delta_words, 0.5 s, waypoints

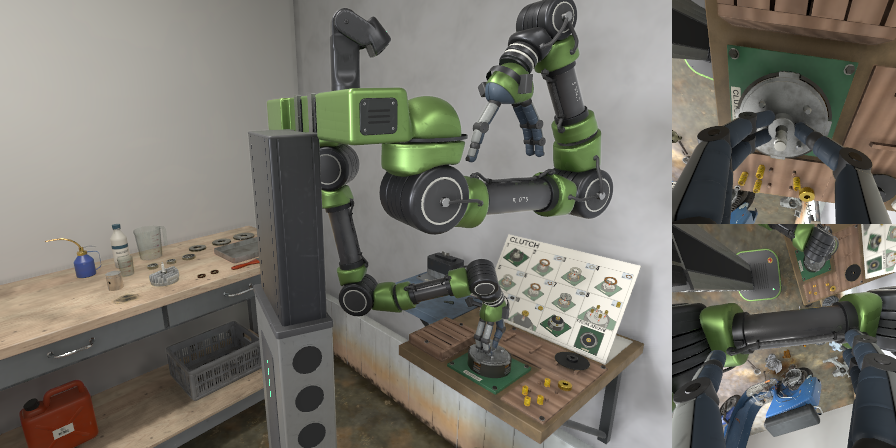R 312 89 783, 0 100 0, 93 0 36, 126, tips 0 -75 146, 12 74 147, -12 74 147. L 413 666 1038, -4 100 -4, 79 5 61, 21, tips 0 19 145, 12 -18 146, -12 -20 147. Base. Camera 1576, -1 27 96, 100 4 0

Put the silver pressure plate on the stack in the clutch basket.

R right 0 tipaway 0 L down 12 tipaway 0 close 1t500501500i500499500m500499500 B500500500
